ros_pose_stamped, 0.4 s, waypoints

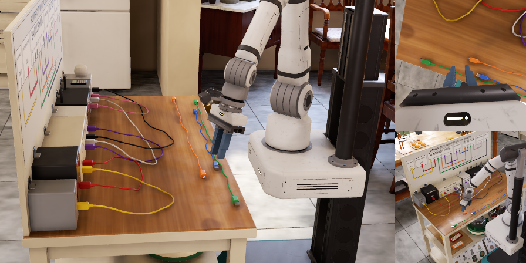R 331 274 852, 24 12 -96, 43 -90 -1, 22. Base. Camera 555 1654 1471, -11 -92 -37, -99 11 3
pose: {position: {x: 0.3312, y: 0.2744, z: 0.8517}, orientation: {x: -0.966, y: -0.219, z: -0.130, w: 0.032}}
gripper: {position: 0.0220}
base: {forward: 0.0000, left: 0.0000, turn_left: 0.000}

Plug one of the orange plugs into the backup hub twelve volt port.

pose: {position: {x: 0.3447, y: 0.2564, z: 0.8453}, orientation: {x: -0.889, y: -0.438, z: -0.121, w: 0.059}}
